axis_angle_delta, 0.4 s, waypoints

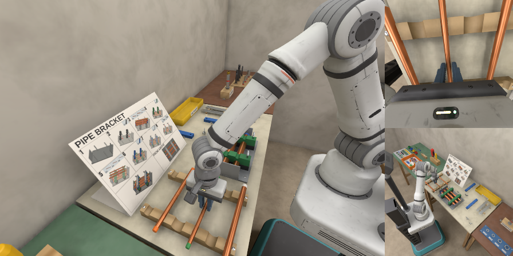R 385 381 36, 1 0 -100, 97 25 1, 15. Base. Camera 185 661 558, 55 -63 -54, -77 -64 -4

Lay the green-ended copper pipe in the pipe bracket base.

position: 0.0 0.0 1.0; gripper: 0.0
base: 0.0 0.0 0.0
